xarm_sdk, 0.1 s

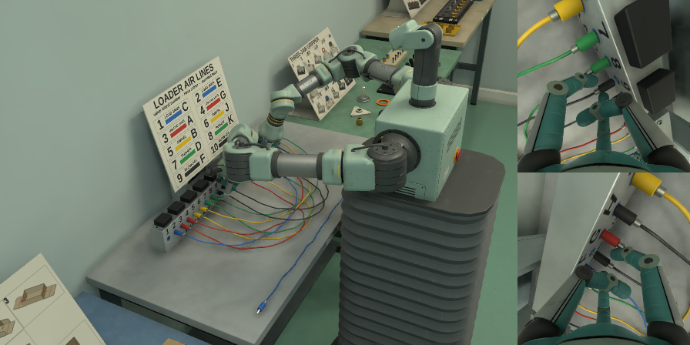R 633 -203 53, 37 -1 -93, -93 1 -37, 35, tips 0 29 102, 19 9 146, -24 14 143. L 630 77 53, 37 3 -93, 93 7 37, 28, tips 0 -29 102, 20 -7 145, -14 -8 146. Base. Camera -312 1406 1160, 43 -72 -54, -87 -49 -5
right.set_servo_cartesian([632.7, -203.0, 53.2, -158.6, -0.1, -90.7])
right.set_gripper_position(211)
right.move_thumb(0.0, 28.6, 102.5)
right.move_index(18.8, 8.6, 145.5)
right.move_middle(-24.0, 13.8, 143.3)
left.set_servo_cartesian([630.1, 76.6, 53.0, 158.2, -0.3, 94.3])
left.set_gripper_position(169)
left.move_thumb(0.0, -28.7, 102.1)
left.move_index(20.0, -6.5, 144.6)
left.move_middle(-14.4, -8.5, 146.1)
base.move(0.0, 0.0, 0.0)

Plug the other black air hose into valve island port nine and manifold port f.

right.set_servo_cartesian([623.7, -202.7, 53.6, -158.5, -0.1, -90.2])
right.set_gripper_position(198)
right.move_thumb(0.0, 28.7, 102.6)
right.move_index(18.8, 9.6, 144.5)
right.move_middle(-19.0, 9.8, 146.3)
left.set_servo_cartesian([622.8, 75.7, 52.5, 158.9, -0.1, 90.3])
left.set_gripper_position(186)
left.move_thumb(0.0, -28.6, 102.0)
left.move_index(19.0, -8.5, 142.6)
left.move_middle(-18.4, -7.5, 144.1)
